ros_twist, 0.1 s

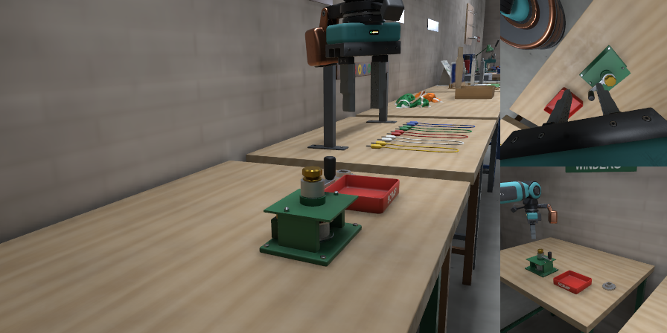R 598 -148 237, -1 0 -100, 83 55 -1, 46. Camera 678 568 302, 15 -96 -23, -99 -14 -5

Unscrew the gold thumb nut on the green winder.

twist: {linear: {x: 0.064, y: 0.002, z: -0.023}, angular: {x: 0.03, y: -0.08, z: -1.48}}
gripper: {position: 0.046}
